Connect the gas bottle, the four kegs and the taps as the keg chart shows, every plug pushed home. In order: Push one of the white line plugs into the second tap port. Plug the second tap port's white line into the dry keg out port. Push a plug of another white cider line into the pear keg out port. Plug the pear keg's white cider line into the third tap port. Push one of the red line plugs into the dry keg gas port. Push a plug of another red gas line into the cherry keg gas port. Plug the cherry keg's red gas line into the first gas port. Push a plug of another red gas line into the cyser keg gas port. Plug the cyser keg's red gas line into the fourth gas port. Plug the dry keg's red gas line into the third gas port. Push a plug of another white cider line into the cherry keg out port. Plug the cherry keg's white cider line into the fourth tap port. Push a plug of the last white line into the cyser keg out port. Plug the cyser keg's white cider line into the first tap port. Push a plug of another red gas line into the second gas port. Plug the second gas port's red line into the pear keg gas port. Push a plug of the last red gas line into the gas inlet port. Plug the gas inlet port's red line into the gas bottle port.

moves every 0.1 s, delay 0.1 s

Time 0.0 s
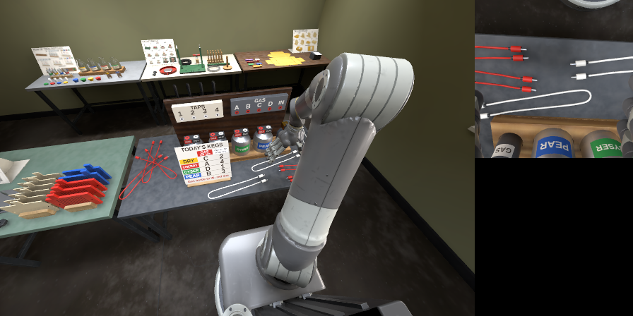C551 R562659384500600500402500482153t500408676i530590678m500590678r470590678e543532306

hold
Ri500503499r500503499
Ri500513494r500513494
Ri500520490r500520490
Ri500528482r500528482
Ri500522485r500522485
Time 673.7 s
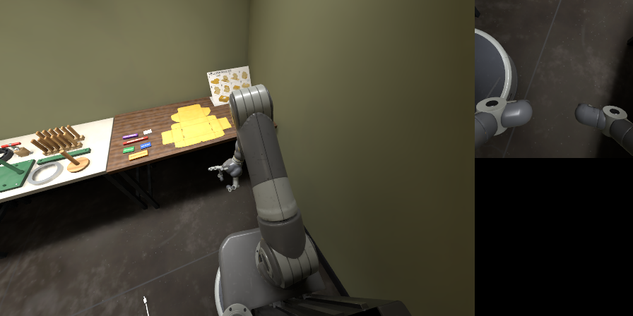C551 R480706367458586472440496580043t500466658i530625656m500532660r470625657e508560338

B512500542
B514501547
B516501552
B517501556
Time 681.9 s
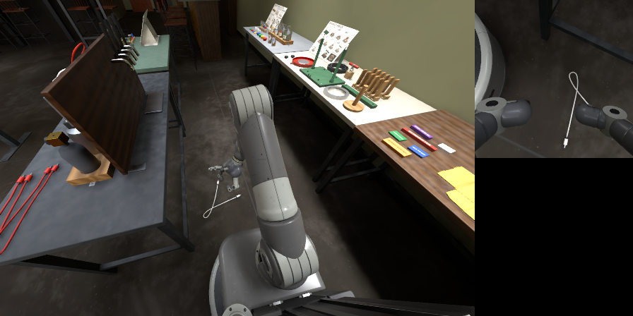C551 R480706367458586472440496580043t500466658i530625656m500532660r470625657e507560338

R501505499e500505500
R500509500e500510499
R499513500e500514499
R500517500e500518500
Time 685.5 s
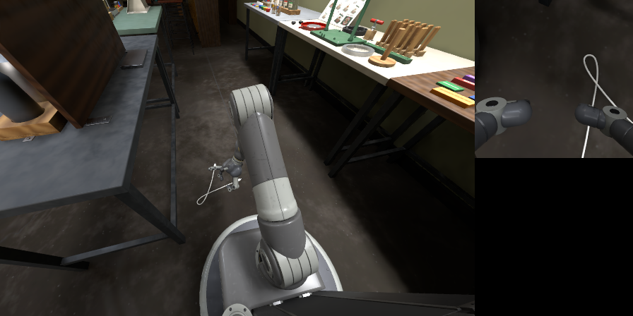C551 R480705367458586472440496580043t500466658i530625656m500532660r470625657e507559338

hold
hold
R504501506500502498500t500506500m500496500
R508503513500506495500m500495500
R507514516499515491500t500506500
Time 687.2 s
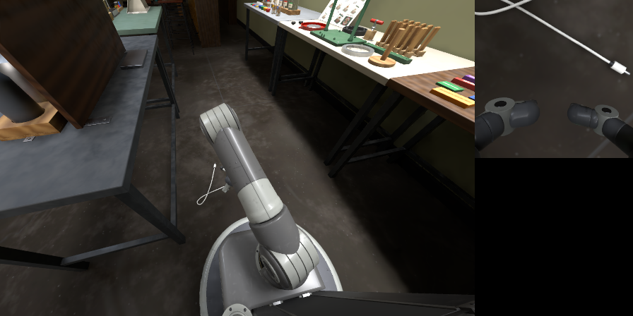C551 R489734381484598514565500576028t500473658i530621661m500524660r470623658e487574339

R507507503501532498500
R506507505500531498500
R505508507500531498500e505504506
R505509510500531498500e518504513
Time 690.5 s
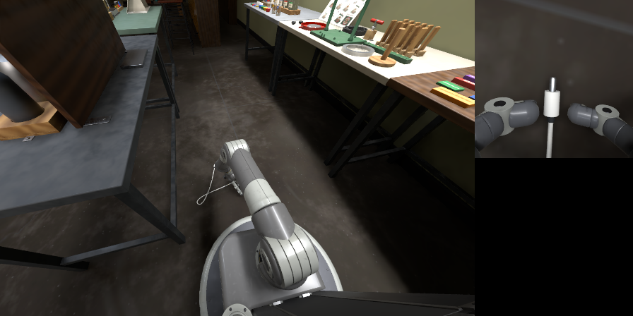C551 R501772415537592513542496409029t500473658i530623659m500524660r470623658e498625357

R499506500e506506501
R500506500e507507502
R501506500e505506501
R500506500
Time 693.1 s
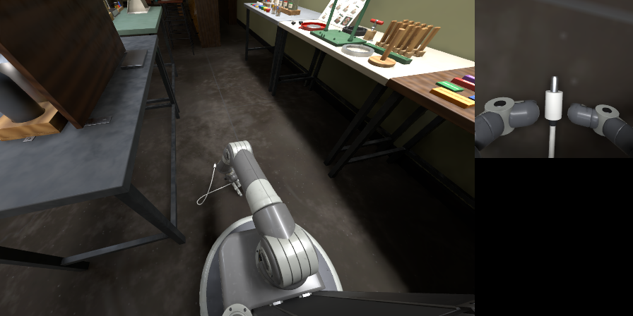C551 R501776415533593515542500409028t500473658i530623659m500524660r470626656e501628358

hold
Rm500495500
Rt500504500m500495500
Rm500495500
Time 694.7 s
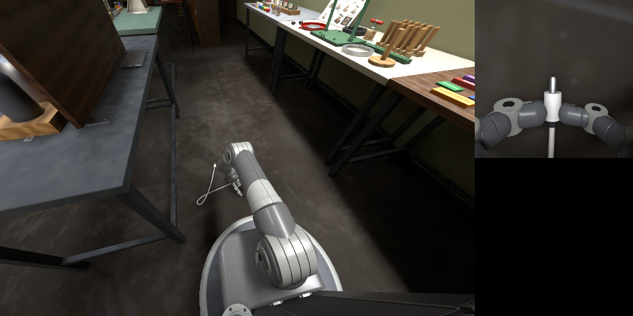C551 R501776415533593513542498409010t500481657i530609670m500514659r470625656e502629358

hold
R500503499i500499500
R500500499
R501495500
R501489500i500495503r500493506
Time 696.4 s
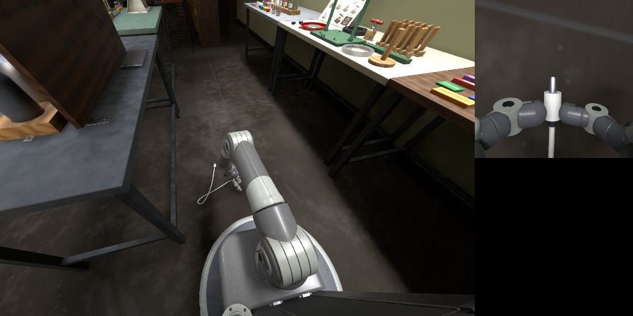C551 R501762415533593516542501409011t500481658i530596676m500515660r470599675e501613358

R501472501
R502455502i500499500m500488494
R504446502
R504440504
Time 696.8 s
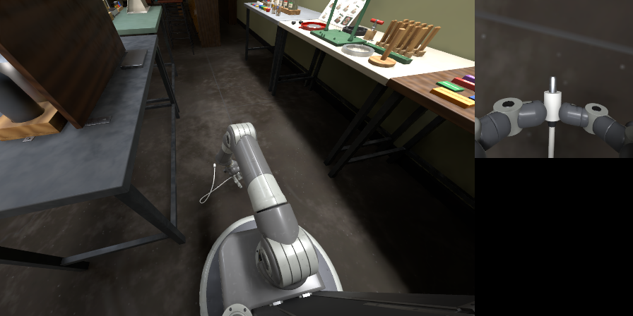C551 R502744416533593517542502409011t500481658i530595676m500515660r470599675e504597356

R505440504t500508495m500486492e512453488
R507439504t500510495m500484491e513455486
R507438504500501500500t500511494m500482489e516456484
R507438503502500501500t500512493m500480487e518454480
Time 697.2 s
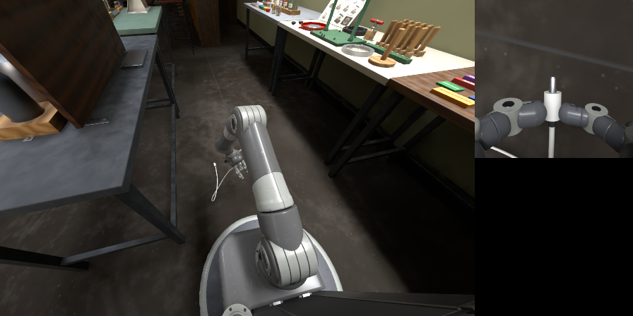C551 R504721417533593517542502409010t500481658i530595676m500514660r470599675e508581352

R507439502505498503500t500514492m500478486
R508439502510496506500
R508440501513493508500t500513493i500499500m500479488
R509441500514491508500t500514493m500478487
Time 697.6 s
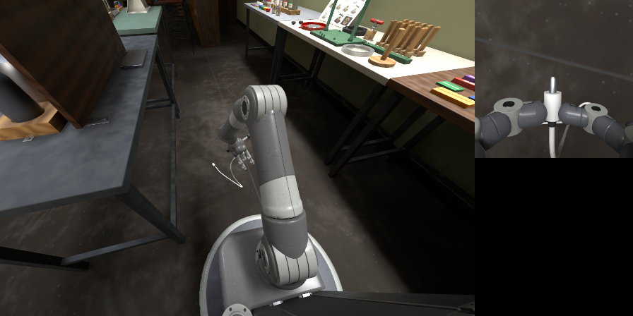C551 R507694418525592530546516412010t500481657i530595676m500514659r470599675e515559340

R508444500513491509500t500512494m500480489
R507446499513491510500t500514493m500478487
R508448498513490510500t500514492i500501500m500477486
R507449498513489509500
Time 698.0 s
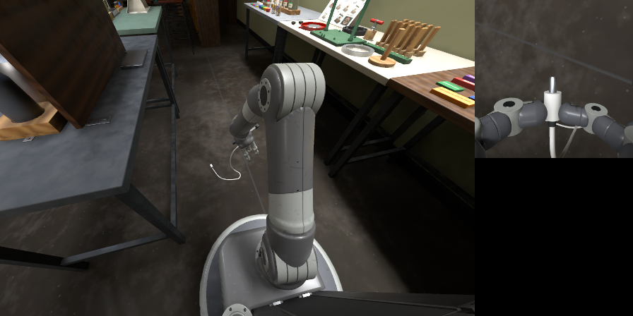C551 R510669418507585552553540426010t500481658i530593676m500514660r470599675e523540320

R507450498513488509500
R506451498513488509500
R507451498512487509500
R506451497512486508500
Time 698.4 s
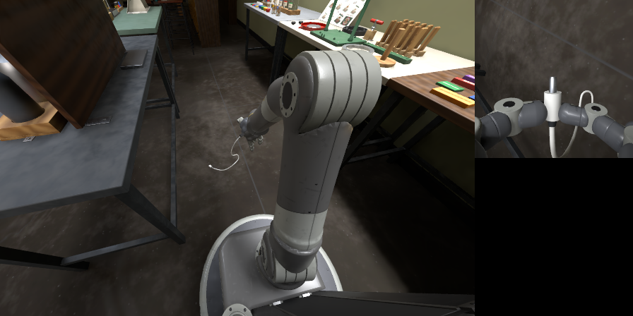C551 R512646418486573567559561446010t500481658i530595676m500514660r470599675e528530301

R507451497512486507500
R505451497512485506500
R506450497512484504500
R505449497512484501500
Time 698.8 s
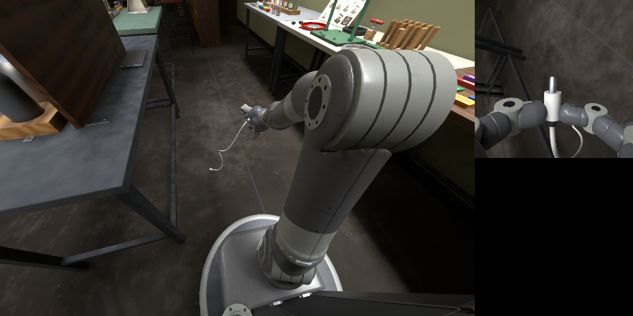C551 R514621416462556574562574476010t500481658i530594676m500514660r470599675e533525285

R504450497511484499500
R504451497510484496500
R504452497510484493500
R503454497509485490500
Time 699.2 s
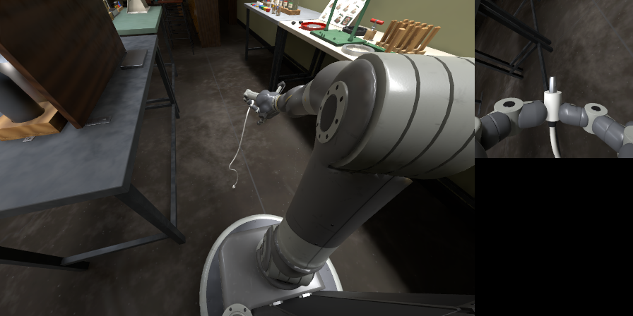C551 R515602414449548572568573500010t500481658i530594676m500514660r470599675e533524279

R502457497508487488500
R501460497507489486500
R500462496506491484500
R499464495504493482500
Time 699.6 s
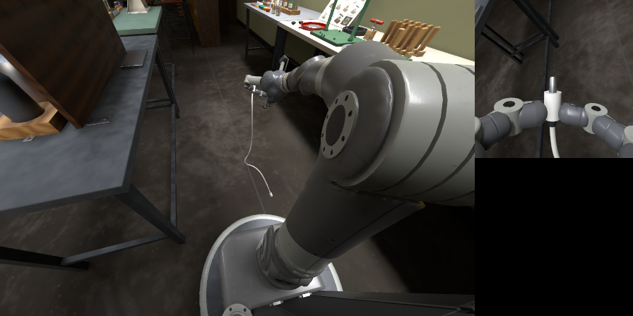C551 R516582411447552567581554523010t500481658i530594676m500514660r470599675e532523271

R497467495503495482500
R496470495503497481500
R495471494502499481500
R495471493501502481500
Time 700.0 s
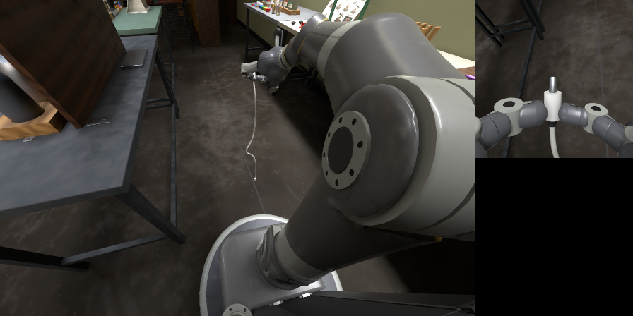C551 R515570409458561567591531529010t500481658i530594676m500514660r470599675e530523266

R495471492500505481500
R493468492500507482500
R493465492499508484500
R494458493499505491500
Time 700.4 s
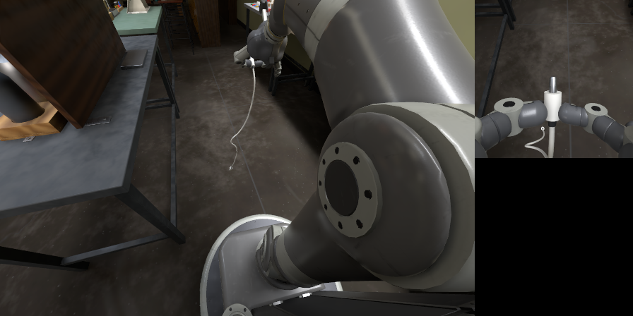C551 R513556406481570569597505522010t500481658i530594676m500514660r470599675e527523260

R496454495500502497500
R498462498
R498474499
R499488500
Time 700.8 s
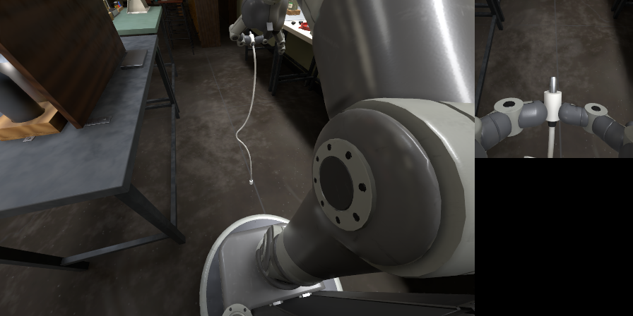C551 R512538404487571570598500518010t500481658i530594676m500514660r470599675e527523263

R500497500
hold
hold
hold
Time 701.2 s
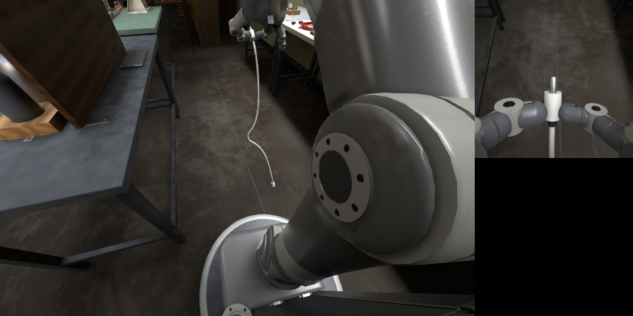C551 R512537404487571570598500518010t500481658i530594676m500514660r470599675e527523263

hold
hold
hold
hold
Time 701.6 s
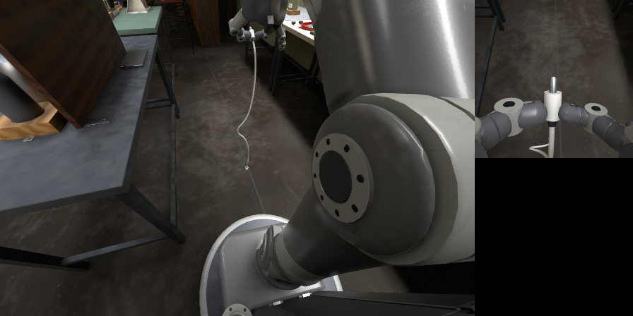C551 R512537404487571570598500518010t500481658i530594676m500514660r470599675e527523263

hold
hold
hold
hold
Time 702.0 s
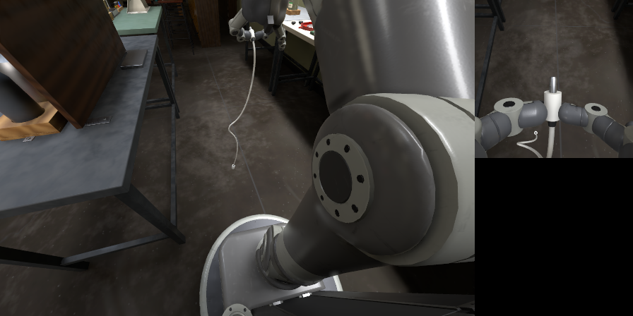C551 R512537404487571570598500518010t500481658i530594676m500514660r470599675e527523263

hold
hold
hold
hold
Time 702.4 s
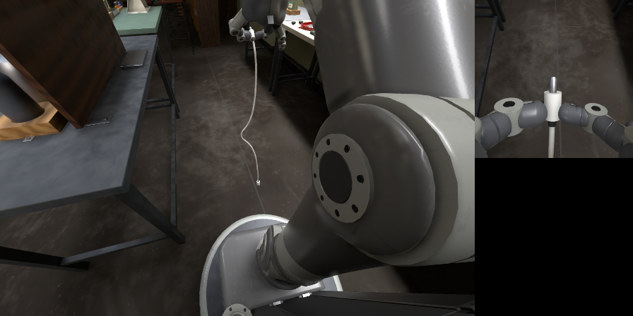C551 R512537404487571570598500518010t500481658i530594676m500514660r470599675e527523263

hold
hold
hold
hold
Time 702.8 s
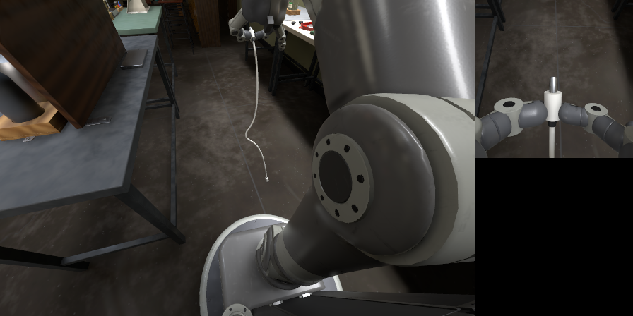C551 R512537404487571570598500518010t500481658i530594676m500514660r470599675e527523263

hold
hold
hold
hold
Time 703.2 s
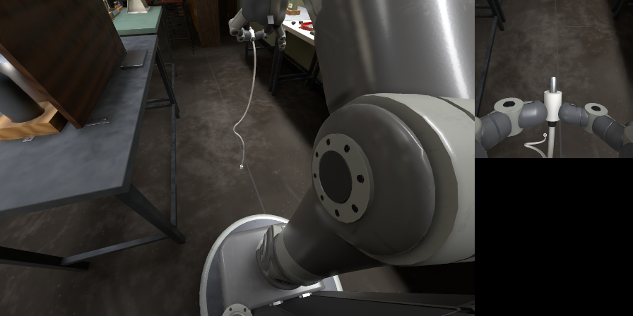C551 R512537404487571570598500518010t500481658i530594676m500514660r470599675e527523263

hold
hold
hold
hold
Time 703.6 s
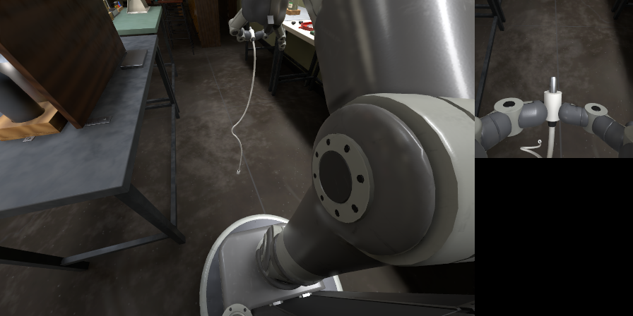C551 R512537404487571570598500518010t500481658i530594676m500514660r470599675e527523263

hold
hold
Rt500514493m500477485
hold
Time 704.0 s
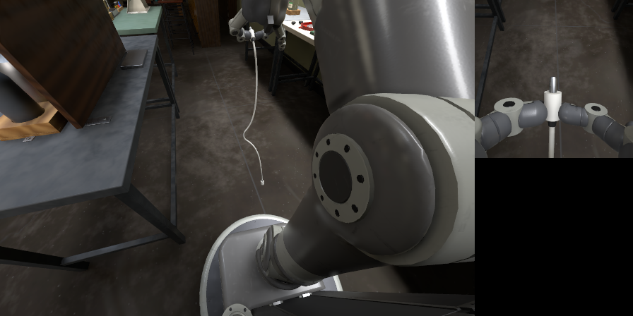C551 R512537404487571570598500518010t500481658i530594676m500514660r470599675e527523263

hold
hold
hold
hold
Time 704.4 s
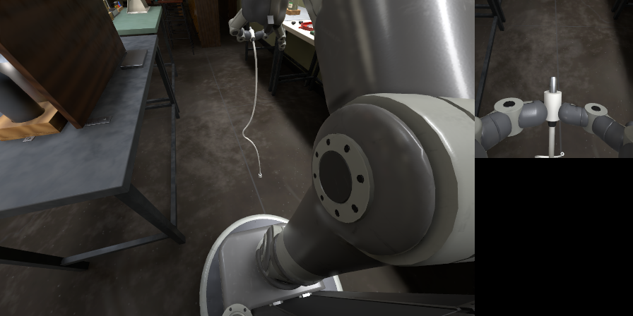C551 R512537404487571570598500518010t500481658i530594676m500514660r470599675e527523263

hold
hold
hold
hold
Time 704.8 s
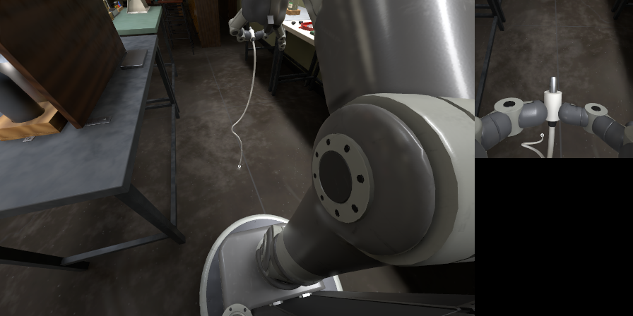C551 R512537404487571570598500518010t500481658i530594676m500514660r470599675e527523263

hold
hold
hold
hold
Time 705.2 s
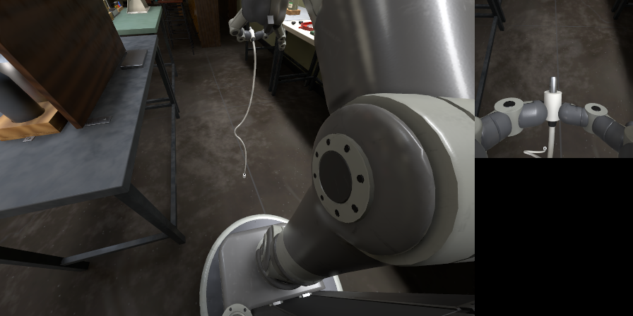C551 R512537404487571570598500518010t500481658i530594676m500514660r470599675e527523263

hold
hold
hold
hold
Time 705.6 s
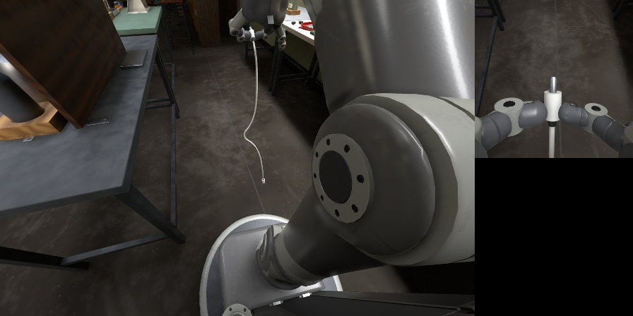C551 R512537404487571570598500518010t500481658i530594676m500514660r470599675e527523263

hold
hold
hold
hold
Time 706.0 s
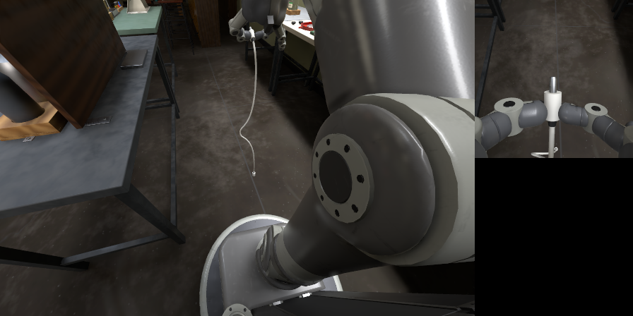C551 R512537404487571570598500518010t500481658i530594676m500514660r470599675e527523263

hold
R500499500
R500497500
R500494500e497494500
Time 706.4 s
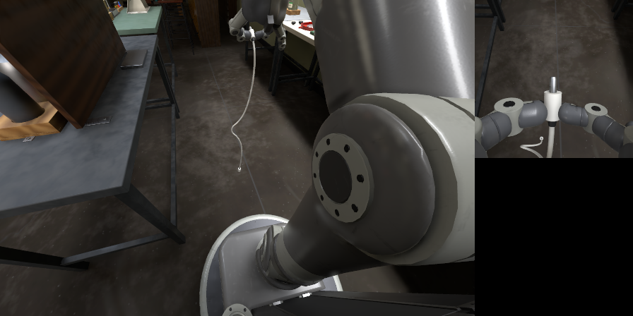C551 R512537404487571570598500518010t500481658i530594676m500514660r470599675e527523264

R500490500e497488499
R501486500e499484499
R500483500e500482500
R500479500e500480501
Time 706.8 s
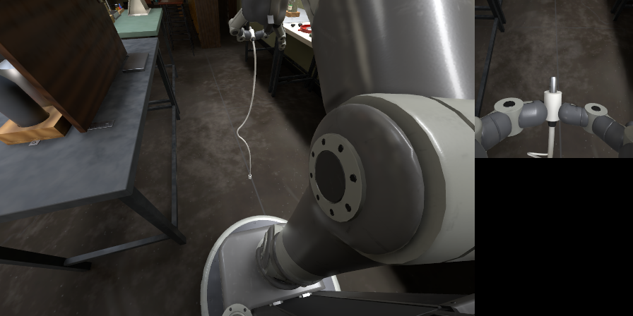C551 R512537404487571570598500518010t500481658i530594676m500514660r470599675e526523263

R500475500e501479502
R500474500e501479502
R500477500t500512493m500478486e500479501
R500479500t500510495i500499500m500482490e500479500
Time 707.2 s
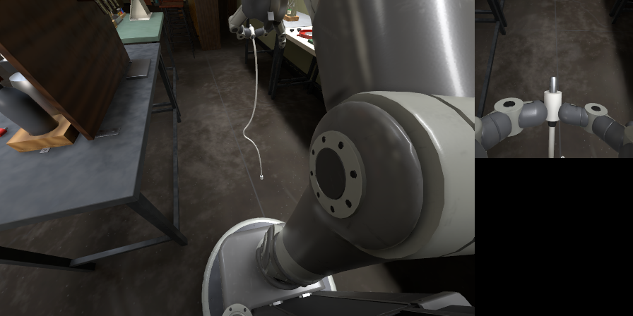C551 R511535404487571570598500518010t500481658i530594676m500514660r470599675e527524264

R500478500t500507496m500486492e500479500
R500478500t500506497m500488493e500479500
R500479500e500479500
R500480500i500501500e500479500
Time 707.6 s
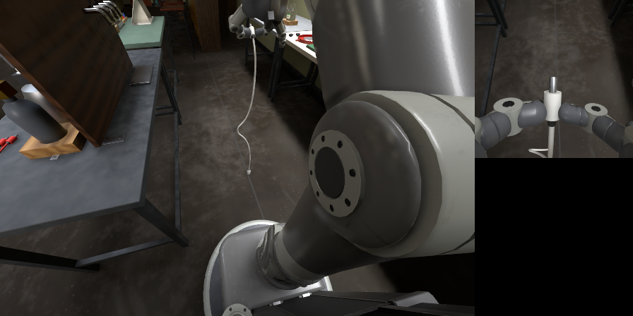C551 R511535404487571570598500518011t500481658i530593677m500514660r470599675e527523264

R500479500e500479500
R500480500e500479499
R500479500e500479500
R500478500e500479500
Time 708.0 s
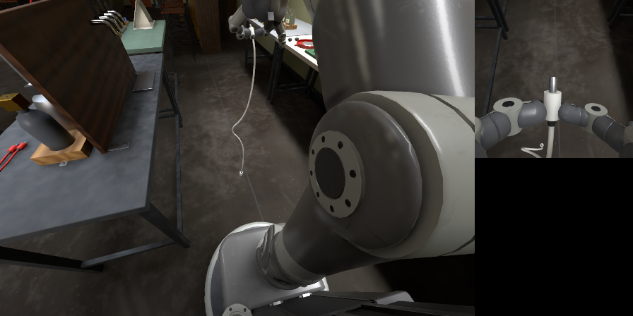C551 R511536404487571570598500518011t500480658i530594676m500514660r470599675e527524264

R500479499e500479500
R500479500e500479500
R500479500e500479500
R501479500e500479500
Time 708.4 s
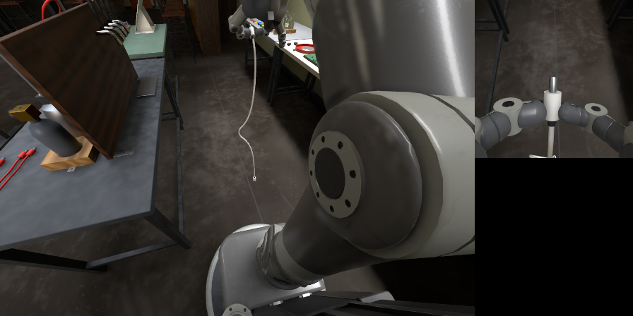C551 R511535404487571570598500518011t500480658i530594676m500514660r470599675e527524264

R500478500e500479500
R500478500e500479501
R500481500e500480500
R500481500e500480500
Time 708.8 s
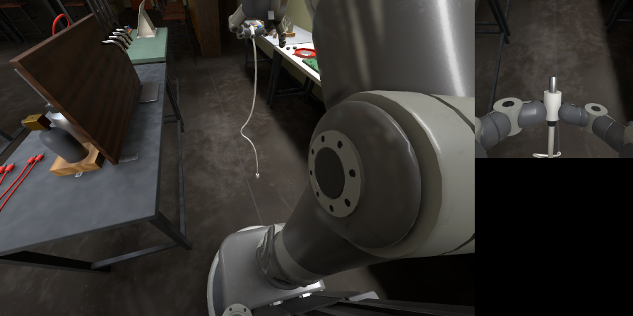C551 R512535404487571570598500518011t500480658i530594676m500514660r470599675e526523264

R500480500e500480500
R500479500e501480500
R500480500e500480500
R500480500e500480500
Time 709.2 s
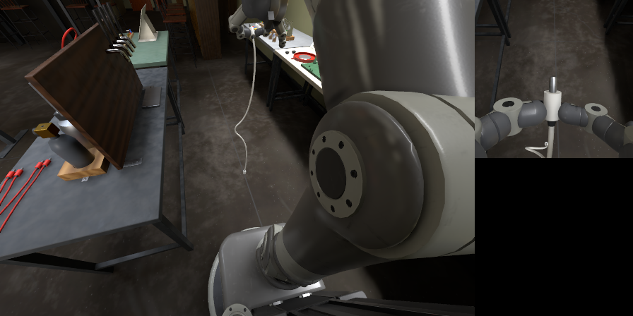C551 R511535404487571570598500518011t500480658i530594676m500514660r470599675e527523264

R501480500e500480500
R500480500e500480500
R500480500e500480500
R500482500e500480499
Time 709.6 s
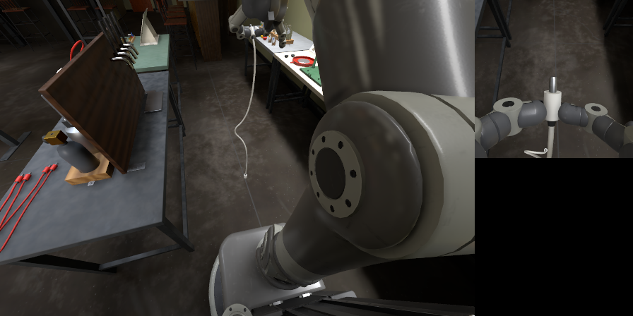C551 R512536404487571570598500518011t500480658i530594676m500514660r470599675e527524264

R500485500e500480498
R500489500e499484498
R500493500e499491499
hold
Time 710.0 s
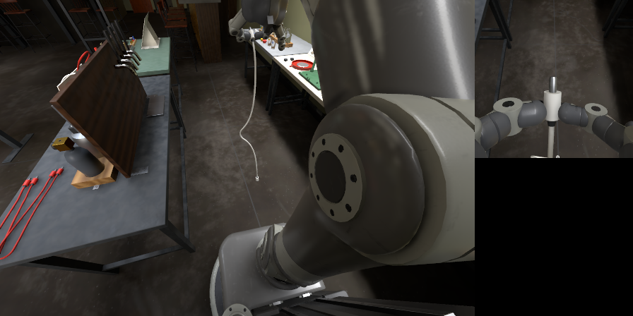C551 R512537404487571570598500518011t500480658i530594676m500514660r470599675e526524263

hold
hold
hold
hold
